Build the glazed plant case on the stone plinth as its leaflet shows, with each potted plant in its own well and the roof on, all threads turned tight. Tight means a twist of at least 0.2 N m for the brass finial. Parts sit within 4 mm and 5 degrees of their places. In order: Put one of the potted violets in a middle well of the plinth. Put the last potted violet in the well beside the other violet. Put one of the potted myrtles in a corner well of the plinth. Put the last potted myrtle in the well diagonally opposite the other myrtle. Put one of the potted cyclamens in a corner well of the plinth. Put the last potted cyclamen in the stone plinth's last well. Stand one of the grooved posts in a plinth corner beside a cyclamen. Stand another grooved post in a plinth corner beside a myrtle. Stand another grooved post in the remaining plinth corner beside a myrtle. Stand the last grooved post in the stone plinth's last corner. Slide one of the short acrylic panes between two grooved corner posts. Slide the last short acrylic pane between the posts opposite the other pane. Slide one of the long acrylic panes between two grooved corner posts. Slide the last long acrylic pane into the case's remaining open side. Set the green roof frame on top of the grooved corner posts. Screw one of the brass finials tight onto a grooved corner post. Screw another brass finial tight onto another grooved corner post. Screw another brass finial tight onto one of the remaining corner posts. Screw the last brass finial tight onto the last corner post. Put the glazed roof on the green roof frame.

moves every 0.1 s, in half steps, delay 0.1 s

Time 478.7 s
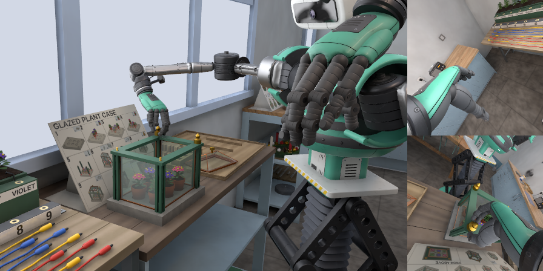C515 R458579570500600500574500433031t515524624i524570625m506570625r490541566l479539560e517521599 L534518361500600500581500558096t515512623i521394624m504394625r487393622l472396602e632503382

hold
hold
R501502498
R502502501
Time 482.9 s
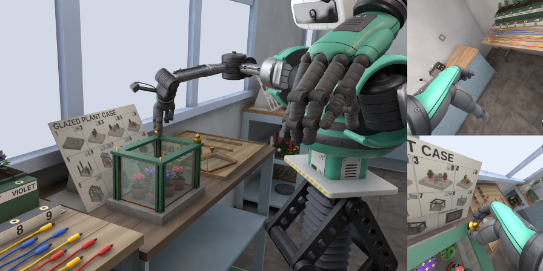C515 R459579570500600500479500598018t516530624i524564625m506562625r490543556l478542551e524522605 L534518361500600500581500558096t515512623i521394624m504394625r487393622l472396602e631504381

hold
R500496500500498500500t501510497i499494498m500497499
R500496500500494500500t501504499i500498499m500499499
R500494500500482500500t500499500i500501500m500501500
R500492500500464500500t500499500i500501500
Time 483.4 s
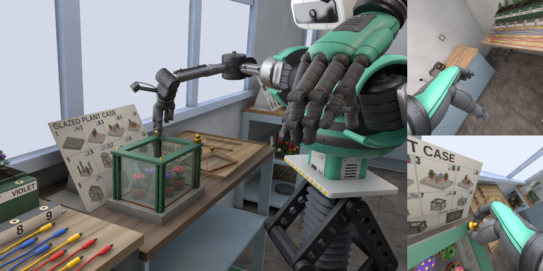C515 R459579570500600500477500597019t516530624i524565625m506563625r490543556l478542551e525522606 L534518361500600500581500558096t515512623i521394624m504394625r487393622l472396602e631504381

R500494500500432500500t500498500i500502500m500502500
R500496500500404500500t500498500i500502500m500502500
R502498501500388500500t500496500i500505500m500505500r500500501l500500501
R502500501500384500500i500503500m500505500r500500503l500499503
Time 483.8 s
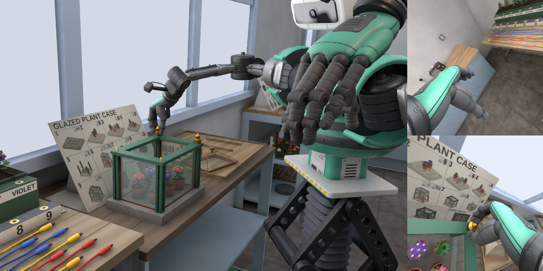C515 R458578570501600500432500574025t516527624i524567625m506566625r490543556l478542551e534522611 L534518361500600500581500558096t515512623i521394624m504394625r487393622l472396602e631504381

R502500501500384500500i500502500r500497505l501497504
R502500501499384502500t499499500r500498506l500499504
R500500500497390501500r500499503l500500502
R499502502497398501500r500500502l500500502
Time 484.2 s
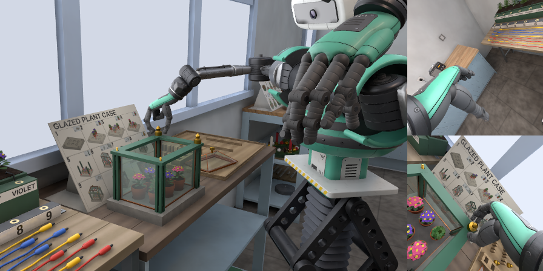C515 R459578570501600501400500503031t515524624i524570625m506570625r490540562l478540555e551524619 L534518361500600500581500558096t515512623i521394624m504394625r487393622l472396602e631504381

R499500502497402501500r500500502
R499502502498402499500l501500502
R497500501498402499500r500500502
R498500499498396499500r500500502l500500502
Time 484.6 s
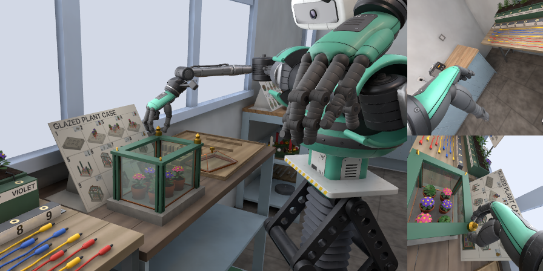C515 R459578570500600502421501439031t515524624i524570625m506570625r490540564l479540557e555524619 L534518361500600500581500558096t515512623i521394624m504394625r487393622l472396602e631504381

R498500499498392499500r500500502l500500502
R499500497498388499500e415490469 Le502500501
R501500498499384497500
R498498499499382497500
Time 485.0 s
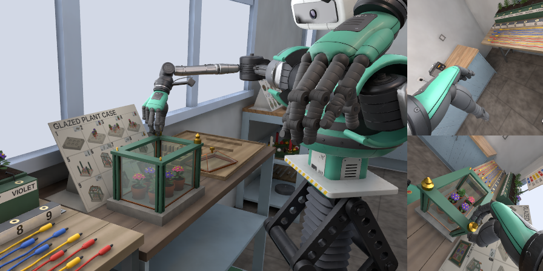C515 R458578570499600501483501402031t515524624i524570625m506570625r490540566l478540559e542523616 L534518361500600500581500558096t515512623i521394624m504394625r487393622l472396602e631504381

R501502498500384496500
R499504497501384498500
R501506498501394498500e423494435
R501506498501432498500
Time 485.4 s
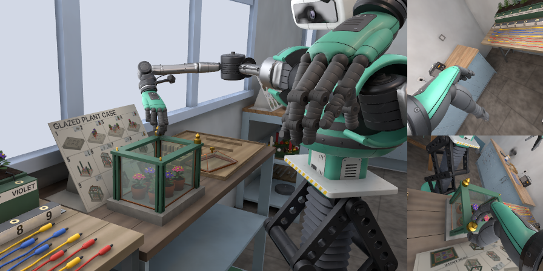C515 R458578570499600499559500419031t515524624i524570625m506570625r490540566l478540559e524522605 L534518361500600500581500558096t515512623i521394624m504394625r487393622l472396602e631503381

hold
R503500503503494499500
hold
R502500501501500498500t500501500
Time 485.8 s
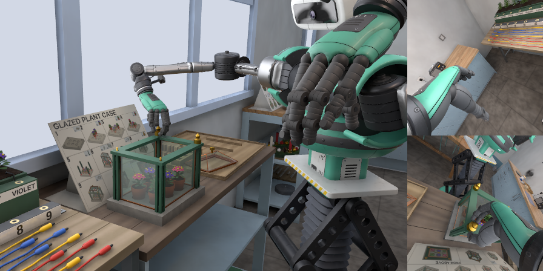C515 R458579570499600500574500433031t515524624i524570625m506570625r490540566l478540559e518521599 L534518361500600500581500558096t515512623i521394624m504394625r487393622l472396602e631504381

R501500498501502498500t500505500i500496500m500496500
R499500497501504498500
R500500500502508501500t500505500i500495500m500496500
R500500500500514500500t500499500i500495500m500496500
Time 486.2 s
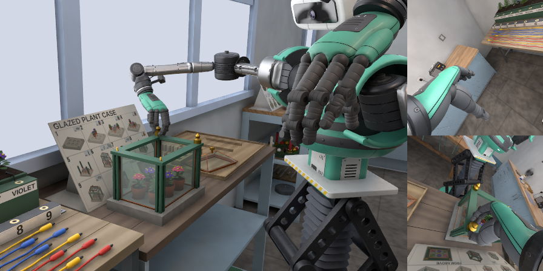C515 R458579570500600500573500432024t515528624i524566625m506567625r490540566l478540559e518521599 L534518361500600500581500558096t515512623i521394624m504394625r487393622l472396602e631504381

R502500501500528500500t500499500i500496500m500496500
R502500501500546500500t500504499i499499500m500499500
R501500503500572500500t501509498i499498499m500498499r500500498l501500498
R499500502499600502500t501513497i499496498m500496498r500500497
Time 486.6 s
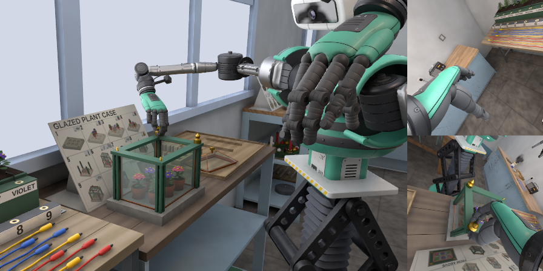C515 R458579570500600501555501416021t515528624i524564626m506564625r490540566l479540559e521522602 L534518361500600500581500558096t515512623i521394624m504394625r487393622l472396602e631504381

R501500503499618502500t502514496i499493497m500494497r500500497l501500497
R502500501499626502500t502514496i499492497m500493497r500500497
R502500501499622502500t502515495i498491497m500492497r500500497l500500498
R501498498499616502500t502516495i498491498r500500497l500500498
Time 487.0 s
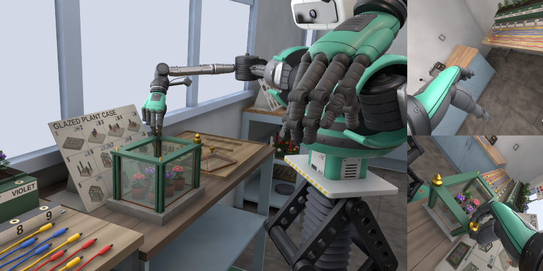C515 R458579570501600501478501402017t515531624i524563624m506564624r490540562l479540556e538523614 L534518361500600500581500558096t515512623i521394624m504394625r487393622l472396602e631504381

R501498498499610502500r500500497l500500498
R501498498499604502500r500500497l500501498
R500498500501600503500
R500498500501596503500r500501498l500501498
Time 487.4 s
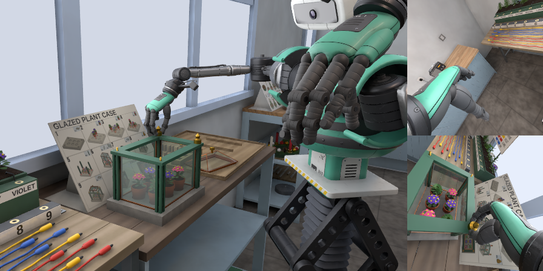C515 R459579570501600500418501443017t514531624i524563625m506564625r490540558l479540553e553524619 L534518361500600500581500558096t515512623i521394624m504394625r487393622l472396602e631504381

R500498500501596503500
R501498498502598501500
R499500497502608501500r499501499l500501499
R499500497502616501500
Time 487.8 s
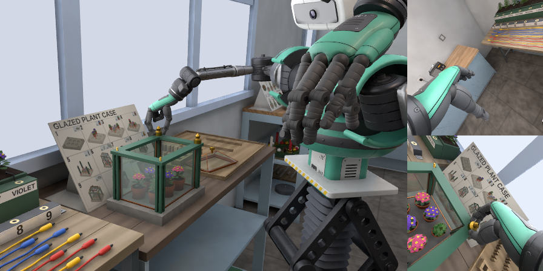C515 R459579570501600500400501507017t514531624i524563625m506564625r491541557l478541552e554524619 L534518361500600500581500558096t515512623i521394624m504394625r487393622l472396602e631504381

R498498499502622501500e404490464 Le498500499
R500498500501624498500r500502499
R499498502503626499500
R500498500503620499500
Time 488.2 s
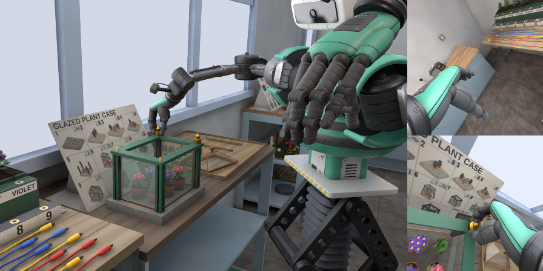C515 R459579570500600499438501578017t514531624i524563625m506564625r490543556l478542551e537522613 L534518361500600500581500558096t515512623i521394624m504394625r487393622l472396602e631504381

R501498498503580497500
hold
hold
hold
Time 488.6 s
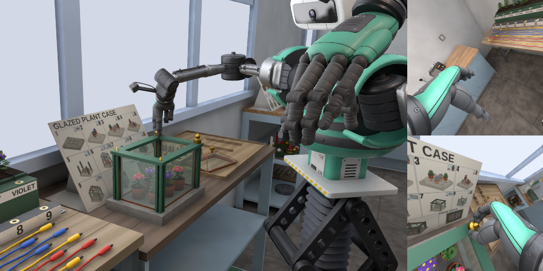C515 R458579570500600500479500598017t514531624i524563625m506563625r490543556l478542551e524522605 L533518361500600500581500558096t515512623i521394624m504394625r487393622l472396602e631504381

R502498501500500500500
hold
Rt503513496i499493498m500494498
R500498500500498500500t501504499i500498499m500498499
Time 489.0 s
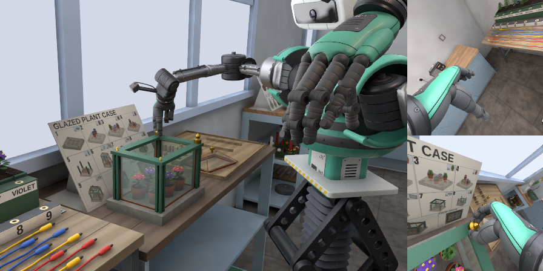C515 R459579570500600500479500598017t514531624i524563625m506563625r490543556l478542551e524522605 L534518361500600500581500558096t515512623i521394624m504394625r487393622l472396602e631504381

R500496500500494500500t500499500i500501500m500501500
R500496500500482500500t500499500i500501500m500501500
R500494500500464500500t500499500i499502500m500502500e525492519
R502494501500432500500t500498500i500502500m500502500
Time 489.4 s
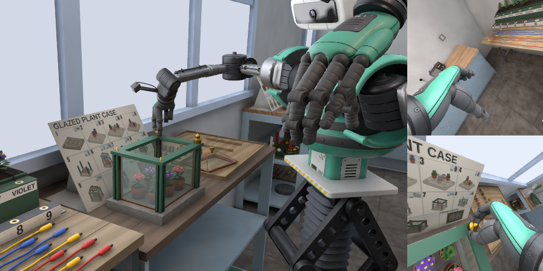C515 R459579570500600501471500596021t515529624i524565625m506565625r490543556l478542551e525522606 L534518361500600500581500558096t515512623i521394624m504394625r487393622l472396602e631504381

R502496501500404500500t500496500i500504500m500505500r500499501l500499501
R504500502501388498500t500495500i500504500r500499502l500500503
R502500501498384499500r500498506l500499504
R501500503498384499500r500499504l501497504
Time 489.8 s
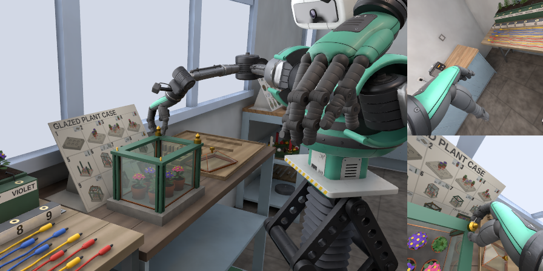C515 R459578570501600501419500558031t514524624i524569625m506570625r490542557l478542553e538522614 L534518361500600500581500558096t515512623i521394624m504394625r487393622l472396602e631503381

R499500502497384501500r500497504l501498505
R500500500499390502500r500498503
R499498502499398502500r500499503
R499498502497402501500t501500500l500500502
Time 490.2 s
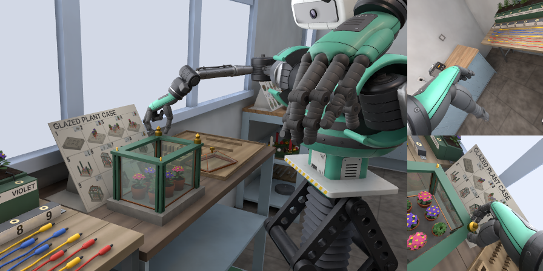C515 R459578570501600502401501485032t514523624i524570625m506571625r490539563l479539558e554524619 L534518361500600500581500558096t515512623i521394624m504394625r487393622l472396602e631503381

R497498501496404498500r500501502
R497500501498402499500
R498500499498396499500
R498500499498392499500
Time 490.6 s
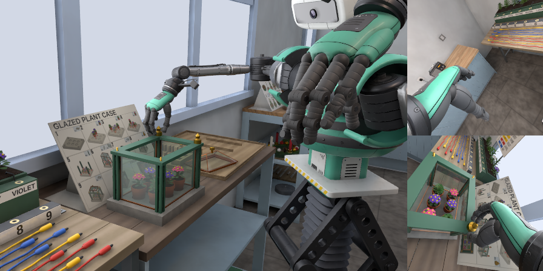C515 R459578570500600502432501427032t515523624i524570625m506571625r490540565l478539560e553524619 L534518361500600500581500558096t515512623i521394624m504394625r487393622l472396602e631503381

R498500499498388499500r500500501e415490469 Le500502500
R498500499499384497500
R498496499499382497500
R501500498499382497500
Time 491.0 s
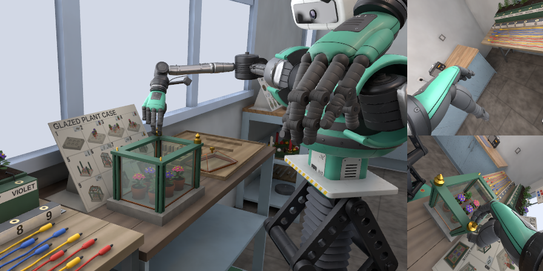C515 R458578571499600501503501400032t515523624i524570625m506571625r490540566l478539560e538522614 L534518361500600500581500558096t515512623i521394624m504394625r487393622l472396602e631504381

R501504498499384497500
R501506498501394498500
R501504498502432496500
hold
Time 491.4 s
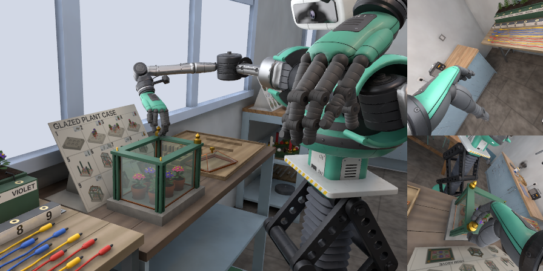C515 R458579570499600499571500429032t515523624i524570625m506571625r490540566l478539560e520522602 L534518361500600500581500558096t515512623i521394624m504394625r487393622l472396602e631504381

hold
hold
hold
hold
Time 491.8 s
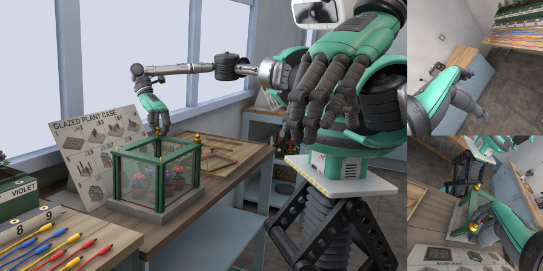C515 R458579570500600500574500433032t515523624i524570625m506571625r490540566l478539560e518522599 L534518361500600500581500558096t515512623i521394624m504394625r487393622l472396602e631504381

R501502498
hold
hold
hold
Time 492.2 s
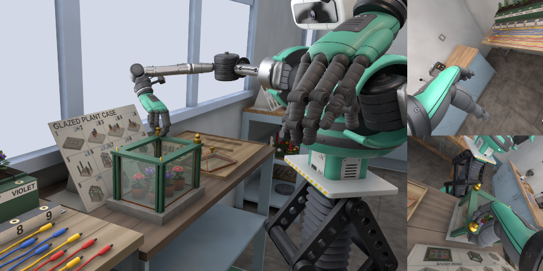C515 R458579570501600500574500433032t515523624i524570625m506571625r490540566l478539560e518522599 L534518361500600500581500558096t515512623i521394624m504394625r487393622l472396602e631504381

Rt500503500i500497500m500497500
R499500502499504502500t500505500i500496500m500495500
R500500500499510502500i500496500e508492508
R500498500500520500500t500504500i500496500m500495500
R500498500500536500500t500504500i500496500m500495500
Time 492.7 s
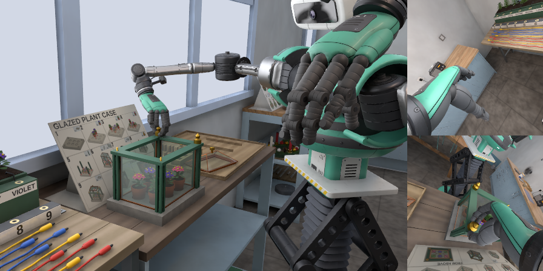C515 R458580570500600500571500429024t515527624i524566625m506566625r490540566l478539560e518522600 L534518361500600500581500558096t515512623i521394624m504394625r487393622l472396602e631504381

R502500501500554500500t500504500i500496500
R502500501500582500500t501506498i499498499m500498499r500500499l501500499
R502500501499604502500t502514496i499496498m500495497r500500497l501500497
R501500503499592502500t502519494i498493498m499491496
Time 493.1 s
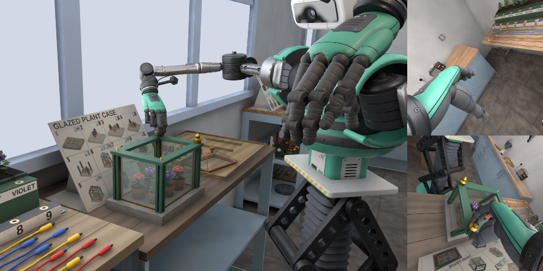C515 R458580570500600501533501406019t515529624i524563625m506564625r490540566l479539559e525522606 L534518361500600500581500558096t515512623i521394624m504394625r487393622l472396602e631503381

R502498501499564502500i499493498r500500497l501500497
R501498498499546502500t502518494i499491498m499490496r500500497
R499498497499542502500t502512497i499494499m500492498r500500497l500500498
R500498500500542500500r500500497l500500498
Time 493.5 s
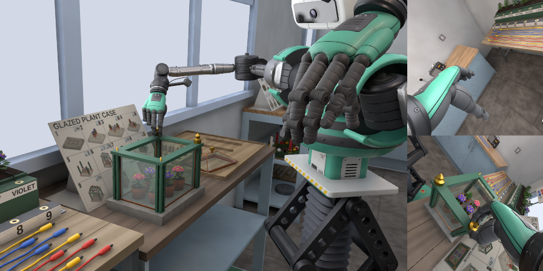C515 R459580570500600501489501401017t515531624i524562625m505563625r490540562l479539556e538523613 L534518361500600500581500558096t515512623i521394624m504394625r487393622l472396602e631503381

R500498500500546500500m500493497r500500497l500500498
R502500501500566500500i499495498m500494497l500501498
R502500501499590502500
R502500501499602502500r500501498l500501498
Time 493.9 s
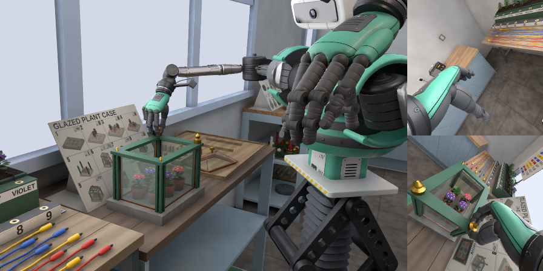C515 R459580570501600501451501413017t515530624i524562625m506563625r491539558l479540553e545523617 L534518361500600500581500558096t515512623i521394624m504394625r487393622l472396602e631503381

R503500499499600502500t502515495i499493498m500493497e550508510
R501500498500598500500t502518494i498492498m500491497r499501499l500501499 Le501496503
R501500498500598500500m500491496r499502499l500501499
R500498500502598501500
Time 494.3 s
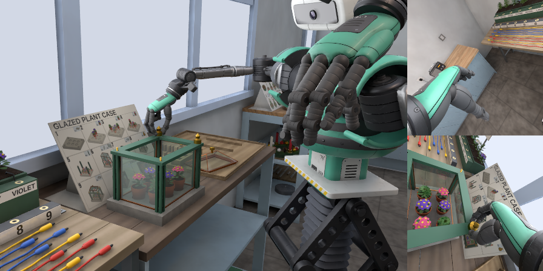C515 R459579570501600500407501464017t514531624i524563625m506563625r490541557l478541551e555524619 L534518361500600500581500558096t515512623i521394624m504394625r487393622l472396602e631504381

R500500500502602501500i499491497
R500500500502610501500
R498500499503618499500
R498500499503624499500e395490461 Le500502500
